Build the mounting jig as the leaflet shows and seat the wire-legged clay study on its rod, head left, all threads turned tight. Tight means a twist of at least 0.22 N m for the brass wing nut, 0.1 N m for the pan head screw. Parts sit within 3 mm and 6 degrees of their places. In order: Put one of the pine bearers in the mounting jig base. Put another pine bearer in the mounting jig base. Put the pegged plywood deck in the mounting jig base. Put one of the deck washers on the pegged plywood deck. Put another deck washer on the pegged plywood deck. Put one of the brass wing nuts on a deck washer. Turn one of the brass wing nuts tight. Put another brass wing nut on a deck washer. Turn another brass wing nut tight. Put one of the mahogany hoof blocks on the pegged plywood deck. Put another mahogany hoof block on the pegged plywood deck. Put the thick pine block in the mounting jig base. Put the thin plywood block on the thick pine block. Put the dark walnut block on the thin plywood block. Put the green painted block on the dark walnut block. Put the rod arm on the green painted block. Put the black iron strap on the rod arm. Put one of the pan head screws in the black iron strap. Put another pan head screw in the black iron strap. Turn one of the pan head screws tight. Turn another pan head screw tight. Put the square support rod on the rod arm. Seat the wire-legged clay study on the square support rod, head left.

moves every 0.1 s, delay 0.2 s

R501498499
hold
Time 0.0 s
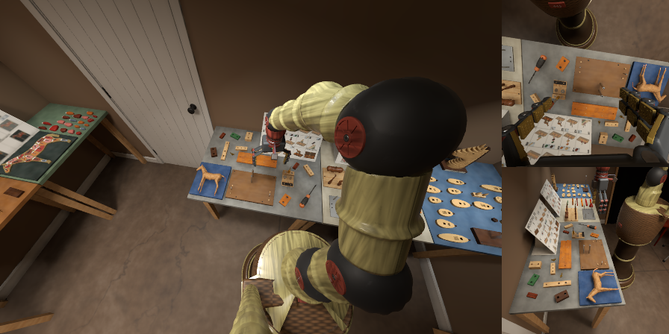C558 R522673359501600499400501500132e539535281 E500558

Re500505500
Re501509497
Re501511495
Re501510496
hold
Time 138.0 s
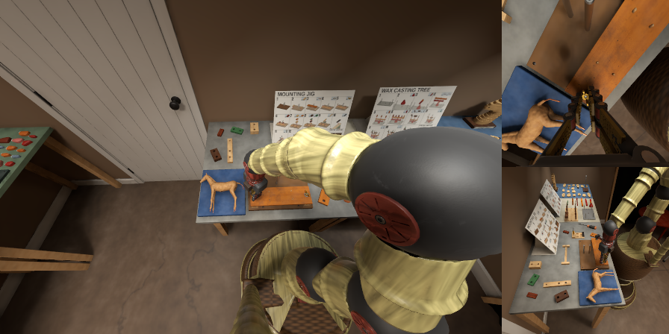C558 R503682322500600499547499412012e537534263 E500558

R502498498500558499500
R501498498500558500500
R501498498499558500500
R501498498499557500500
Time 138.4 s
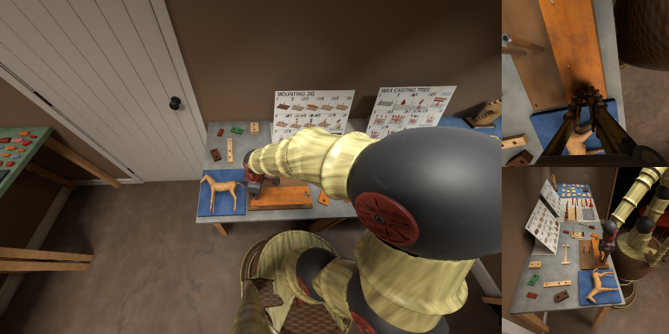C558 R503682322501600499467500406012e537534263 E500558

R501498498499558500500
R501498498500558500500
R501498498500558500500
R501498498500557500500
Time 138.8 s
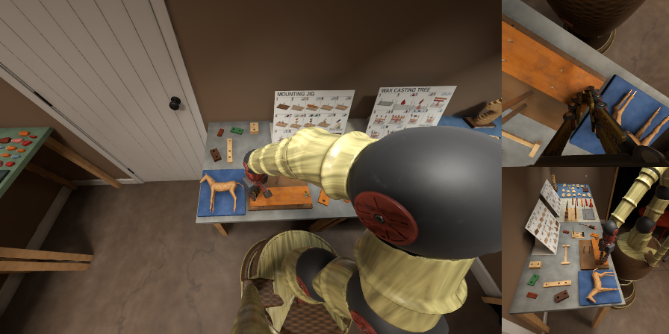C558 R503683322501600499408500460012e537534263 E500558

R500498498500557500500
R500498499499558500500
R500498499500558500500
R500498499500557500500
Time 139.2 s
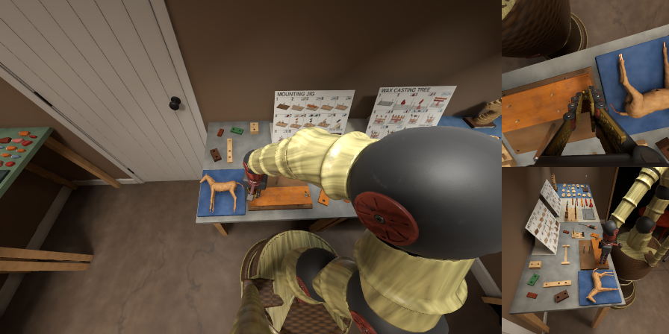C558 R503683322501600498413501549012e537534263 E500558

R500498499500557500500
R500498499500557500500
R500498499500557500500
R501498499500557500500
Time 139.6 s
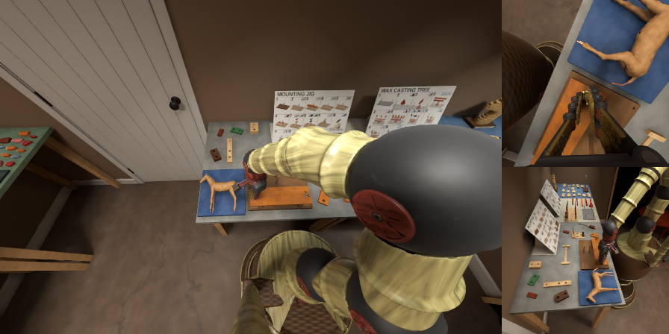C558 R503683322501600498476502597012e536534263 E500558

R501498499501557500500
R501498499500557499500
R501498500500553499500
R501498500500534500500
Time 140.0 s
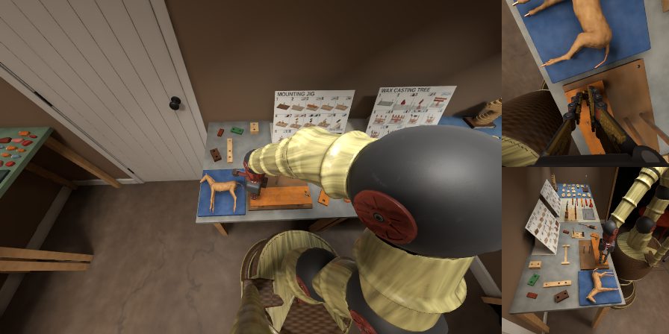C558 R503683322500600498554501584012e537534263 E500558

R501498499501514500500
hold
hold
R501498499500498500534
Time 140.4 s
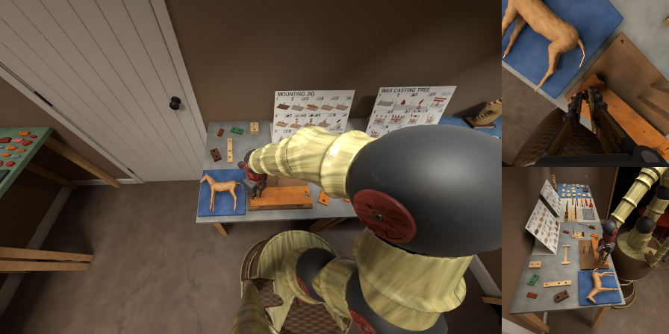C558 R503683322500600499570501571012e537534263 E500558

R501498499500495500500
R501498499500491500500
R501498499500486500500
R501498499500480500500
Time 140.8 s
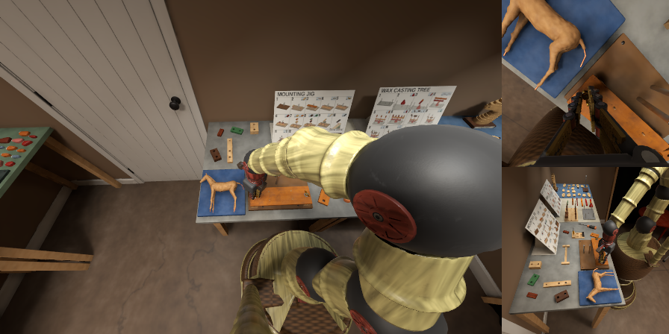C558 R503683322500600498564501577013e537534263 E500558

R501498499500472500500
R501499499500460500500
R501499500500449501500
R501499499500444501500
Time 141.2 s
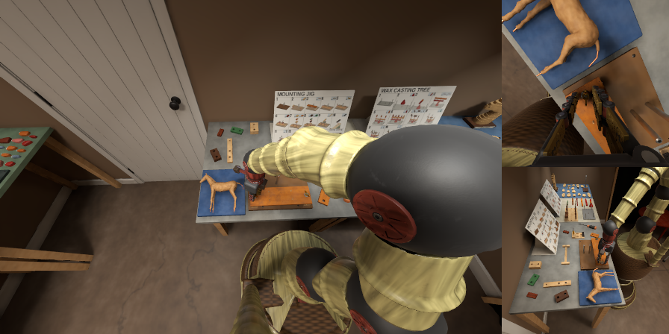C558 R503683322501600498521501598044e537534264 E500558

R501498499501443501500
R501498499501443500500
R501498499500443500500
R501499499500442500500
